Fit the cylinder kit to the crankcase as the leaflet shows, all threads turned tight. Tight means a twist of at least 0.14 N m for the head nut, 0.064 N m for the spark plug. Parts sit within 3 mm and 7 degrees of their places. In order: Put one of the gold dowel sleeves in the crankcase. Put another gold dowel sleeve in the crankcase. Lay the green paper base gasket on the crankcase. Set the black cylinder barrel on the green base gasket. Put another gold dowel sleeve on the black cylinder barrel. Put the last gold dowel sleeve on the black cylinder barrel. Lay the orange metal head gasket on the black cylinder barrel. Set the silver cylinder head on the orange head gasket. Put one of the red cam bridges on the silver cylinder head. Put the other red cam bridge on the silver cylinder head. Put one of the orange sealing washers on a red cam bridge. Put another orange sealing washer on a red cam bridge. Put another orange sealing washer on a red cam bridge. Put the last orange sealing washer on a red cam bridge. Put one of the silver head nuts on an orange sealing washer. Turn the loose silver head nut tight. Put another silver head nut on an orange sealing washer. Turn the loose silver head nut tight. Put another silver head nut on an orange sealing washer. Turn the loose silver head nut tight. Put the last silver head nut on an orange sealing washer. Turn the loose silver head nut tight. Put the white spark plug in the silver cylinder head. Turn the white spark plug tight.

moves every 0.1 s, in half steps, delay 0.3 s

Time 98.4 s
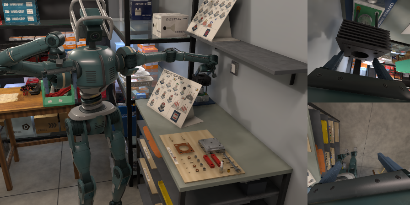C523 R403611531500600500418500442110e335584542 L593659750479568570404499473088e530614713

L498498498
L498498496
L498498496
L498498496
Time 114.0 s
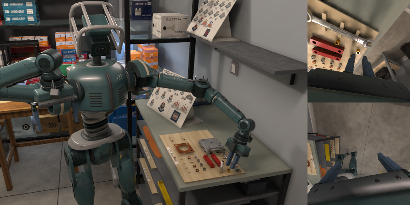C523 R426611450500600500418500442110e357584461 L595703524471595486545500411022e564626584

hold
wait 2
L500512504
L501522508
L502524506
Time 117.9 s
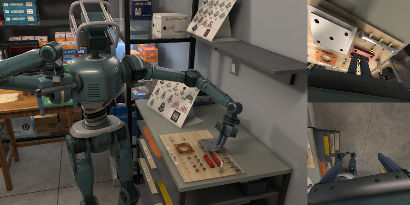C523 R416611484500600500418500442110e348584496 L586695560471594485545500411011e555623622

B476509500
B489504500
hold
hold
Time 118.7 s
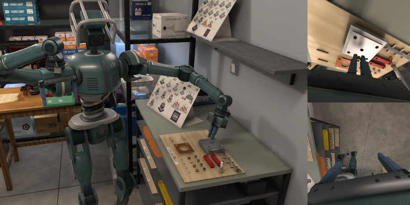C523 R411611501500600501418500442110e343584513 L581695576471595485545500411011e551623639

hold
L504488524500508498500
L510476553498518494500
L518464584497530492500
L522458606497538490500
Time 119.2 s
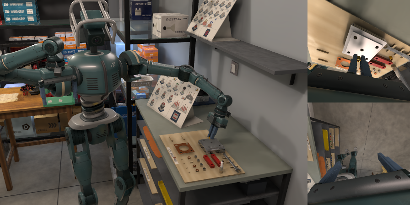C523 R411611502500600501418500442110e343584513 L581695577471595486545500410011e551622641

L525456620499544490500
L525456624499548490500
L525458626499548490500
L525460628499548492500
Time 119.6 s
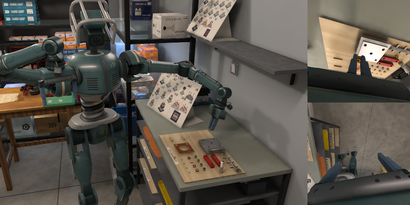C523 R411611502500600501418500442110e343584513 L585687597475596490522496403011e549618658

L523464628500548494500
L521464628500548494500
L517464628500548494500
L513466629500548496500
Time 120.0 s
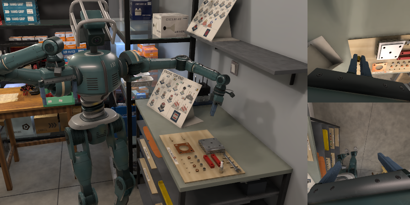C523 R411611502500600501418500442110e343584513 L590678624479598498486495401011e544615674

L506470631502550496500
L498474632504550496500
Re500500500 L486478631506552496500e451502561
L474482632508552497500e443504564
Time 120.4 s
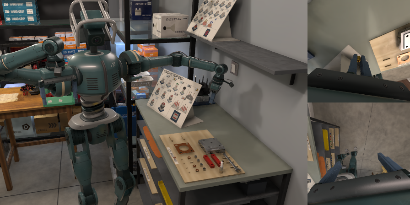C523 R411611502500600500418500442110e343584513 L593670652483598505452496412011e536613687

L466484630508552497500e433500563
L460484629510552497500e429496561
L457484627512550499500
L455484625512550503500
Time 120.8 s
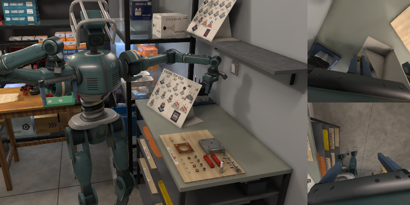C523 R411611502500600500418500442110e343584513 L589665680489598515423501436011e524613701

L455482625512550505500
L461480627512550505500
L476480631514550503500e444490524
L494486630512548503500
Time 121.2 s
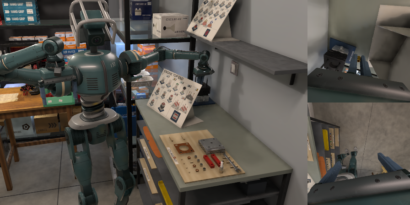C523 R411611502500600501418500442110e343584513 L580661708496597526405504469011e507610711

L517492622508544505500
L534496609504536504500
L538500581500526502500
L530502552500518500500
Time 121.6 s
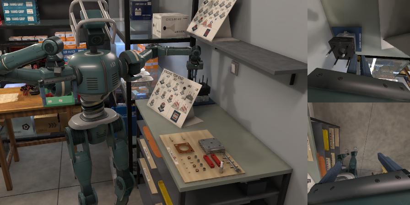C523 R411611502500600500418500442110e343584513 L575657736503594534400502505011e500608714

L518500523
hold
hold
hold
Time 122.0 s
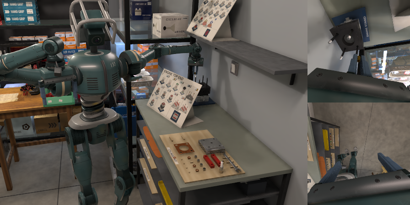C523 R411611502500600500418500442110e343584513 L582657752507594533402500522011e507609712

hold
hold
hold
hold
hold
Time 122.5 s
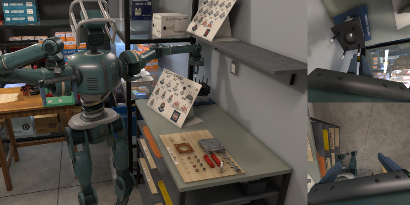C523 R411611502500600500418500442110e343584513 L582657751507594533403500522011e507609712

L502502502
L502504506
L503506508
L503508508500502500500
L503508508
L501508508
L502508506
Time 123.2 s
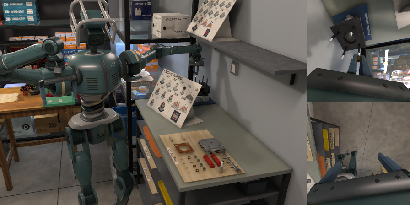C523 R411611502500600500418500442110e343584513 L583658753507594533403500523011e508609711

L502508504
L500508502
L500508500
L500508500
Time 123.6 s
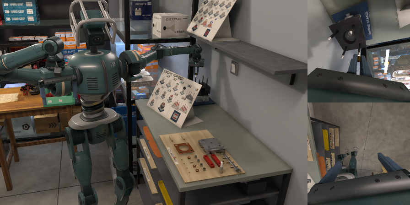C523 R411611502500600500418500442110e343584513 L583660754508594533403500523011e509610711

L500506500
L500506500
L500508500
L500510500
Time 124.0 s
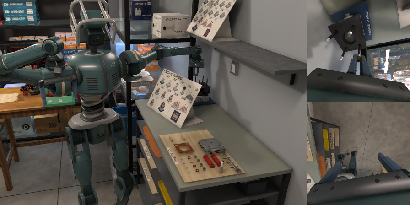C523 R411611502500600500418500442110e343584513 L583661754508594533403500523011e509610711

L500510500
L500510500
L500510500
L500510500
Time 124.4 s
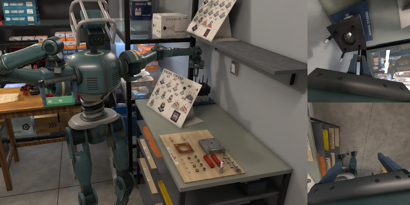C523 R411611502500600500418500442110e343584513 L583663754508594533403500523011e509611711

L500510500
L500502500
hold
L502500500
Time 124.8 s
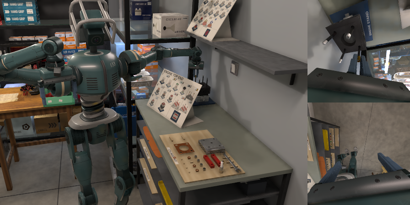C523 R411611501500600501418500442110e343584513 L583664754508594534403500523011e509612711

L500498500
hold
hold
hold
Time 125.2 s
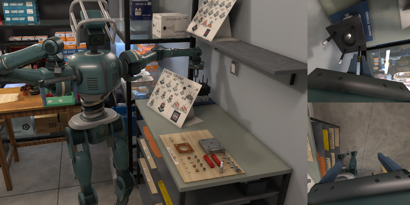C523 R411611502500600501418500442110e343584513 L583664754508594533403500523011e509612711

L502502500
hold
hold
L500502502
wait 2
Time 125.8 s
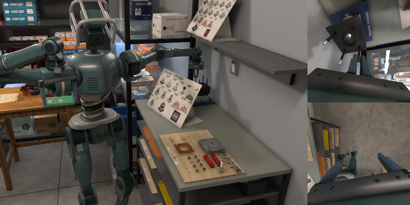C523 R411611502500600500418500442110e343584513 L583664754508594533403500523011e509612711

L498502500
hold
L500502498
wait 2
L502500498
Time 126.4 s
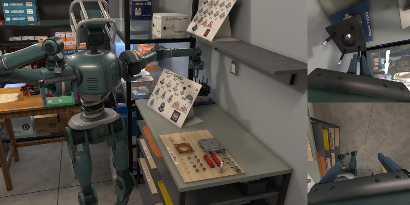C523 R411611502500600500418500442110e343584513 L583665754508594533403500523011e509612711

hold
L502502500
hold
hold
L500500500
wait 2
